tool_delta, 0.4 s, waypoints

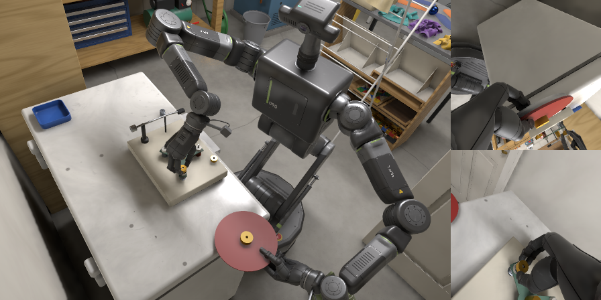R -51 809 617, 0 100 0, -66 0 -75, 17, tips 15 30 124, 24 62 126, 6 62 125, -10 43 56, -22 42 51. L 203 900 386, -75 -24 62, 18 -97 -15, 10, tips 15 -35 124, 24 -60 125, 7 -60 125, -10 -43 56, -22 -41 51. Base. Camera 1756, 8 75 65, 99 -10 0

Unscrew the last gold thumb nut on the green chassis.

R500501500500500423485t501511497i499494498m500496499r500499500l500500500 L500501501499500500490t506455472i495532482m498525486r500500500l501501501 B500500500
